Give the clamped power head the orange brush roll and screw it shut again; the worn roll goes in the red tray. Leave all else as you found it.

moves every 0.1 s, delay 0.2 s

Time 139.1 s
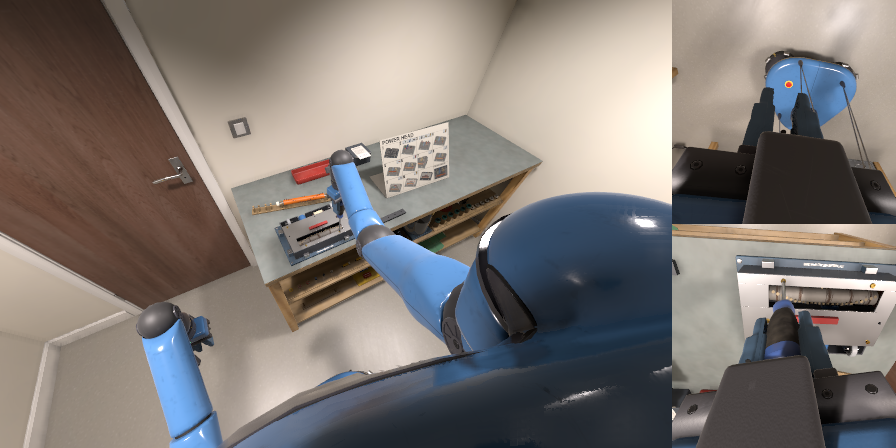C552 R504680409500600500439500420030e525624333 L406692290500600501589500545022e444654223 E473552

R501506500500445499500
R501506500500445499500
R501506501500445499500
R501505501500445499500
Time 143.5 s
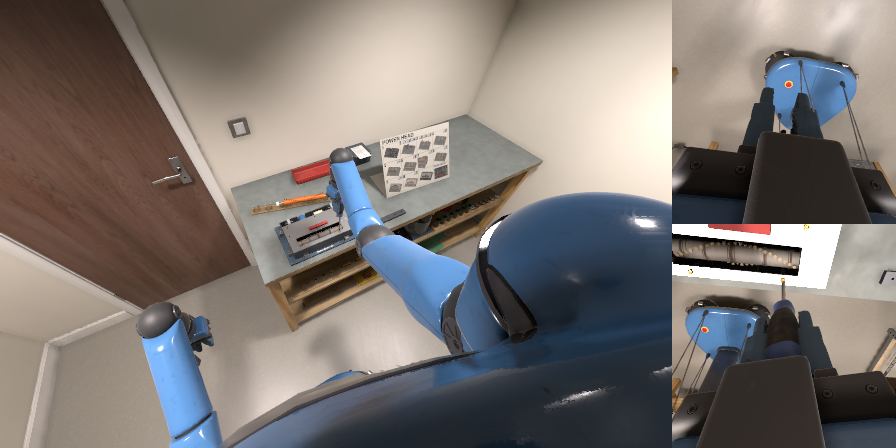C552 R504679409500600500586500551030e525624332 L406692289500600500589500545022e444654222 E473552

R501500499500557500500
R500499499500557500500
R500499499501557500500
R501499500501557500500
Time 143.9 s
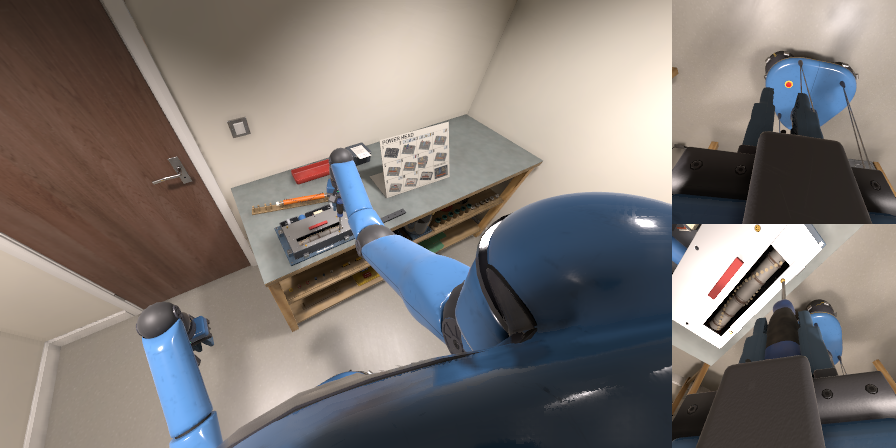C552 R504679409501600500595499468030e525624332 L406692289500600500589500545022e444654222 E473552

R501500499500557501500
R500499499500557501500
R500500499500552500500
R500503500500532500500
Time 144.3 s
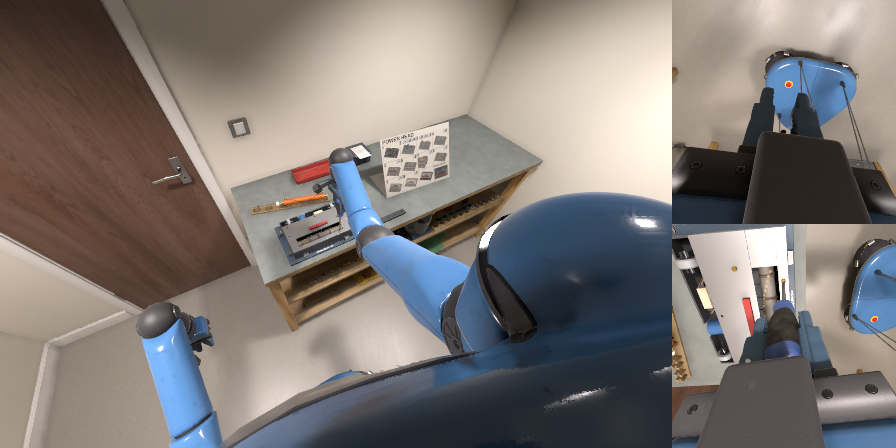C552 R504679409500600500536500407030e525625331 L406692289500600500589500545022e444654222 E473552

R500506500500508500500
R500505500500478500500
R501502500500454500500
R501501500500445499500
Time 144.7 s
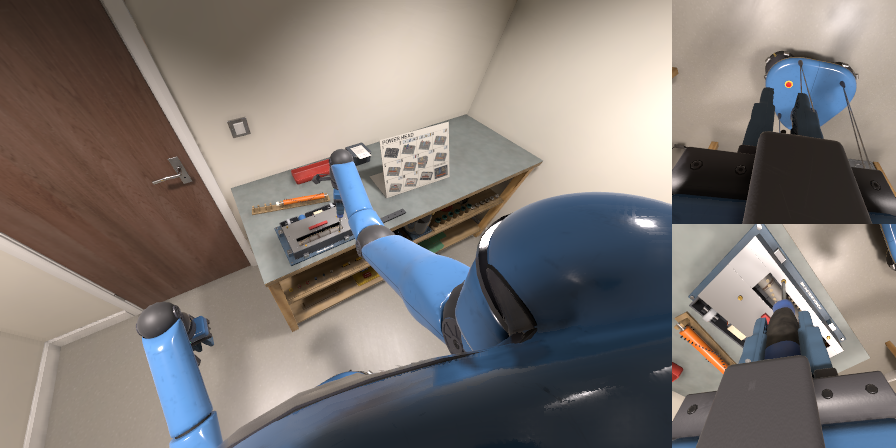C552 R504680409500600500504500400030e525624332 L406692289500600500589500545022e444654222 E473552

R500501500500443499500
R500501501500443499500
R500501501500443500500
R500501500501443500500
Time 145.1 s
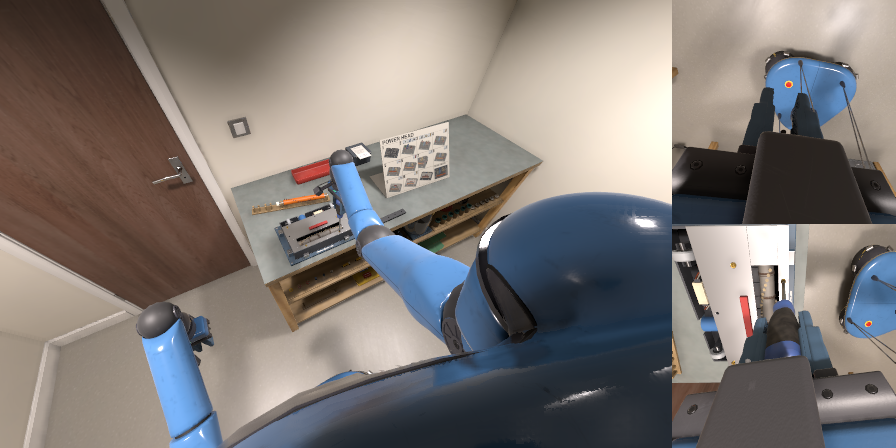C552 R504680409500600500577500436030e525624332 L406692289500600500589500545022e444654222 E473552

R500501500501443500500
R500501500500443499500
R499501500500443499500
R500501500500443500500
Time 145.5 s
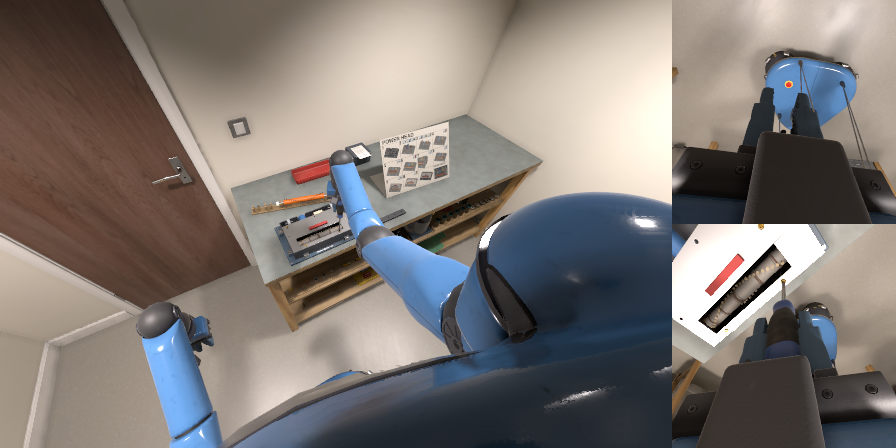C552 R504680409500600500599500517030e525625332 L406692289500600500589500545022e444654222 E473552

R500501500500443500500
R500501500500443500500
R500501499501443500500
R500502499501443500500
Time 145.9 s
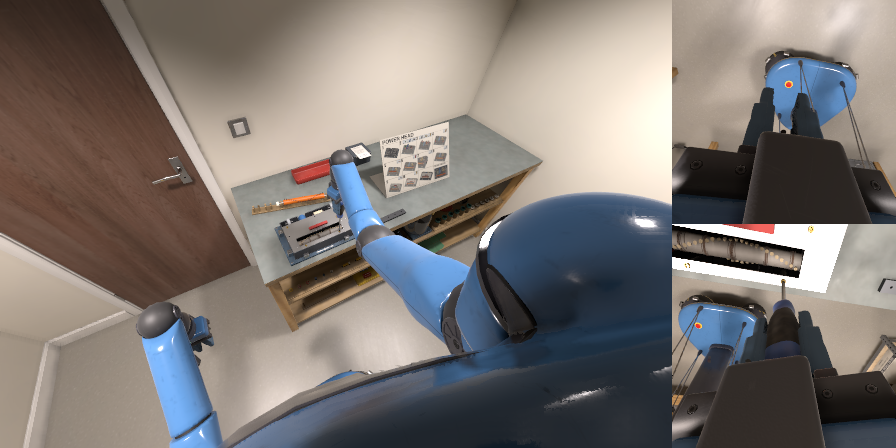C552 R504680409500600500551500586030e525624332 L406692289500600500589500545022e444654222 E473552

R499502500500443500500
R500502500500443500500
R500502499500443500500
R500502499500443500500
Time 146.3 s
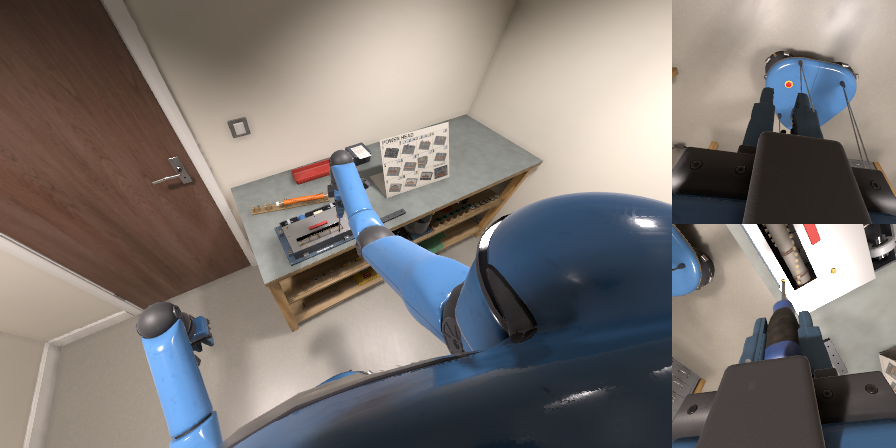C552 R504680409499600500467500594030e525625332 L406692290500600501589500545022e444654222 E473552

R500502499500443500500
R500502499500443500500
R501502499500447500500
R501502499500467500500
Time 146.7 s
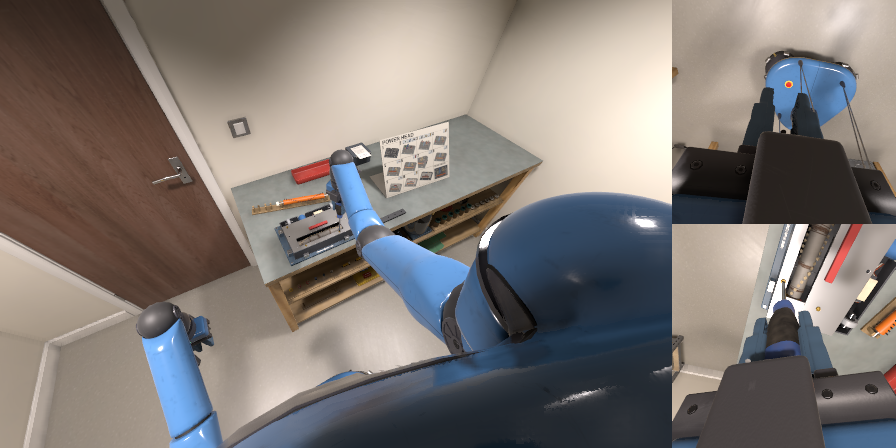C552 R504680409500600500406500535030e525625332 L406692289500600500589500545022e444654222 E473552

hold
R500502500
hold
R500501500
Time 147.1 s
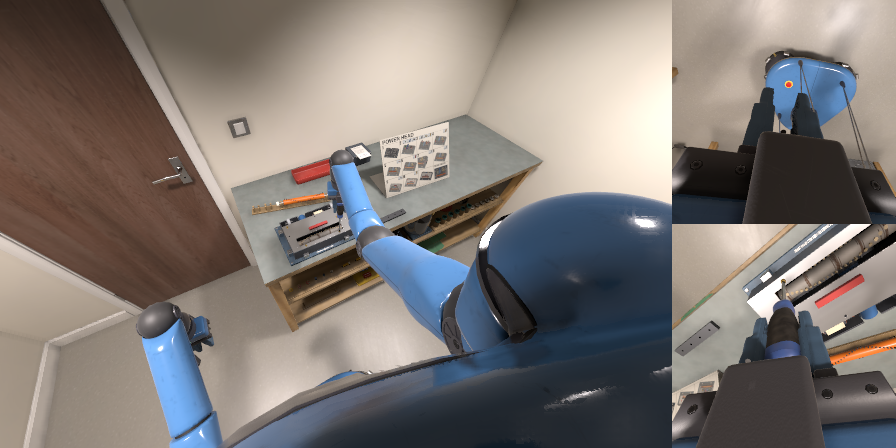C552 R504680409500600500400500496030e525625332 L406692289500600500589500545022e444654222 E473552

R500497499
R500494499500504500500
R500494500500524500500
R500497500500546500500
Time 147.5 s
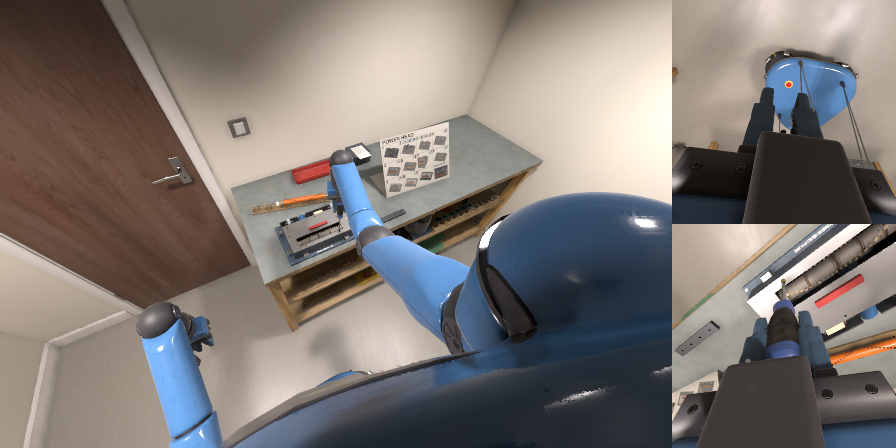C552 R504680408500600500400500497030e525625331 L406692289500600500589500545022e444654222 E473552

R500499500500555500500
R499499500500556500500
R499499500500557500500
R500499500500557500500
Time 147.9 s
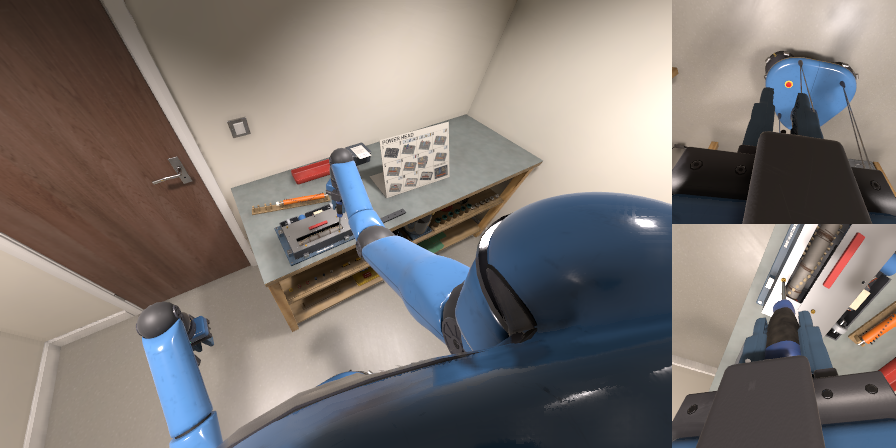C552 R504679409500600500420500560030e525625331 L406692289500600500589500545022e444654222 E473552

R500500500500557500500
R500500500500557500500
R500499500500557501500
R500499501500557501500
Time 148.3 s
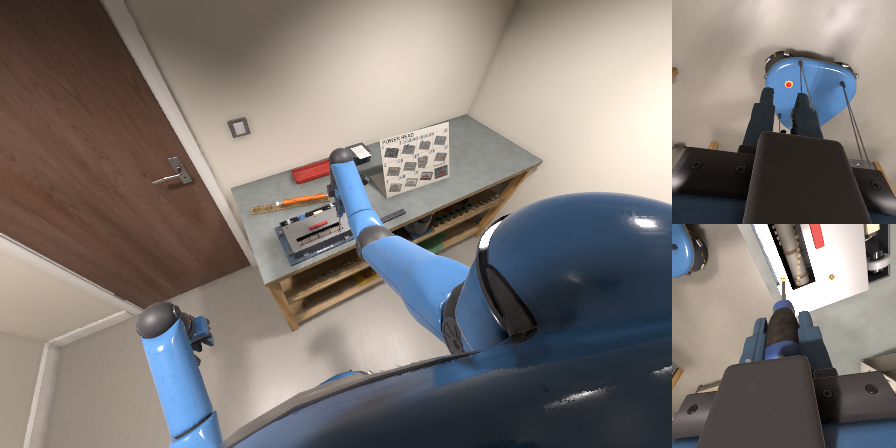C552 R504679408500600500494500600030e525625331 L406692289500600500589500545022e444654222 E473552

R501499500500557500500
R501499500500557500500
R500499500500557500500
R500500500500557500500
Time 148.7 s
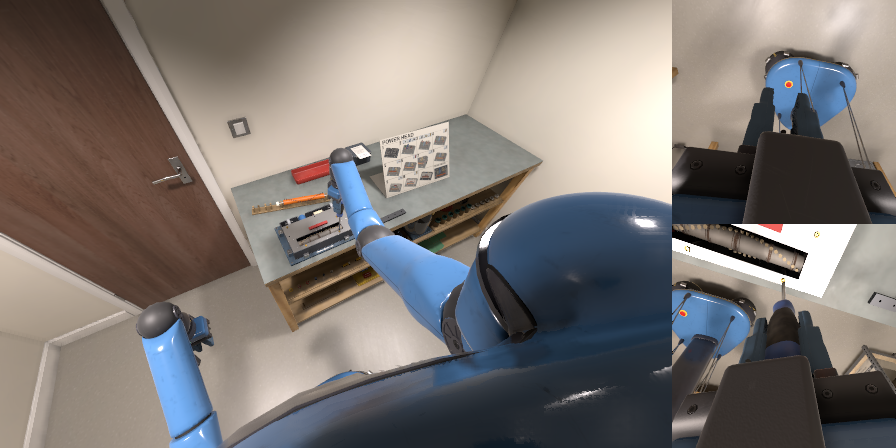C552 R504679409500600500573500569030e525625331 L406692289500600500589500545022e444654222 E473552

R500499500500557500500
R501499500500556501500
R501499500500557501500
R501500499500557500500
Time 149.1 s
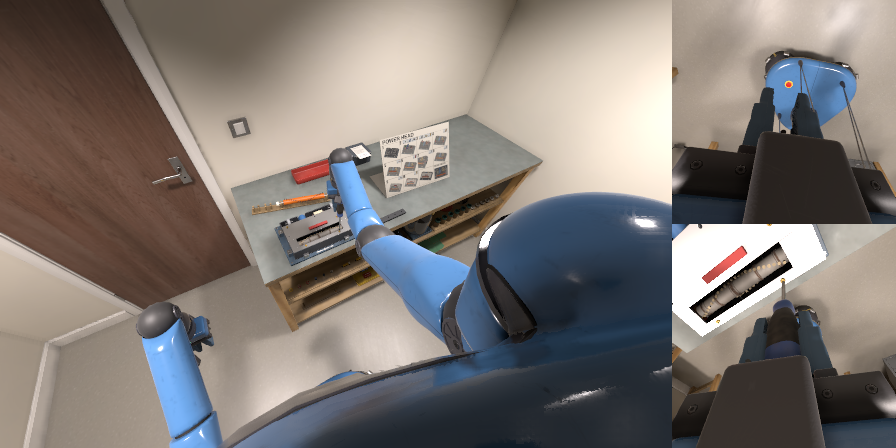C552 R504679409501600500599499489030e525624332 L406692289500600500589500545022e444654222 E473552

R500499499500557500500
R500499499500557500500
R500499499500557500500
R500500499500553500500
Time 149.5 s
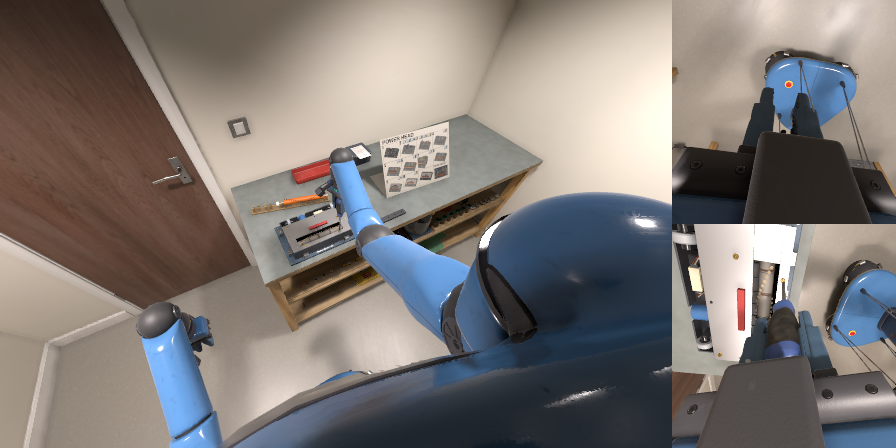C552 R504679409500600500555500417030e525624332 L406692289500600500589500545022e444654222 E473552

R500504500500533500500
R501507500500507500500
R501504500501477500500
R500501500500455500500
